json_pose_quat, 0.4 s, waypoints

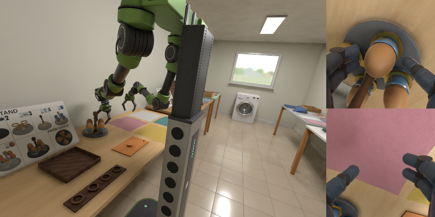R 554 -357 958, 0 0 -100, -86 -51 0, 61, tips 0 -39 145, 12 39 147, -12 38 146. L 604 -75 904, 20 18 -96, -88 -40 -26, 59, tips 0 39 146, 12 -37 146, -12 -37 146. Base. Camera -336 763 1381, 42 -87 -26, -88 -46 11
{"right": {"position": [0.554, -0.357, 0.958], "rotation": [0.002, -0.868, 0.496, 0.001], "gripper": 0.061, "thumb": [0.000, -0.039, 0.145], "index": [0.012, 0.039, 0.147], "middle": [-0.012, 0.038, 0.146]}, "left": {"position": [0.604, -0.075, 0.904], "rotation": [0.132, -0.835, 0.533, -0.034], "gripper": 0.059, "thumb": [0.000, 0.039, 0.146], "index": [0.012, -0.037, 0.146], "middle": [-0.012, -0.037, 0.146]}, "base": [0.000, 0.000, 0.000]}

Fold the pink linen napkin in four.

{"right": {"rotation": [0.001, -0.868, 0.496, 0.001], "thumb": [0.000, -0.040, 0.145], "middle": [-0.012, 0.039, 0.146]}, "left": {"position": [0.601, -0.119, 0.948], "rotation": [0.115, -0.890, 0.441, -0.020], "gripper": 0.060, "index": [0.012, -0.038, 0.146], "middle": [-0.012, -0.038, 0.146]}}
